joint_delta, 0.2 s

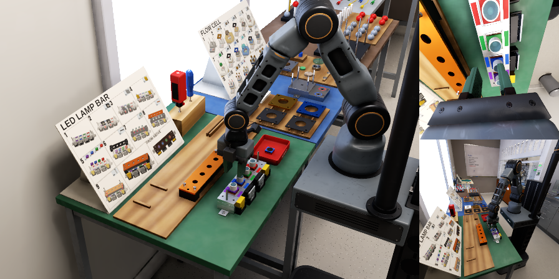R joints -26 25 127 0 28 117, 375 157 90, 0 0 -100, -100 0 0, 33. Torso joints 586. Base. Camera -155 1264 1029, 40 -72 -56, -87 -48 0

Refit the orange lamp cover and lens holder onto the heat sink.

R535545411500544465540 B500500500
